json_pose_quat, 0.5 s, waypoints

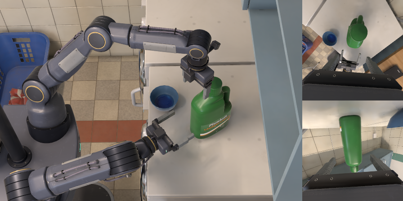R 557 120 133, 83 56 2, -56 83 0, 110. L 605 156 323, -1 0 -100, 66 -75 0, 86. Camera 519 -836 1719, -4 56 -83, 100 1 -4
{"right": {"position": [0.557, 0.120, 0.133], "rotation": [0.682, -0.208, 0.669, 0.210], "gripper": 0.110}, "left": {"position": [0.605, 0.156, 0.323], "rotation": [0.000, -0.935, -0.354, 0.003], "gripper": 0.086}}

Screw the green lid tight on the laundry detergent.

{"right": {"position": [0.557, 0.121, 0.131]}}
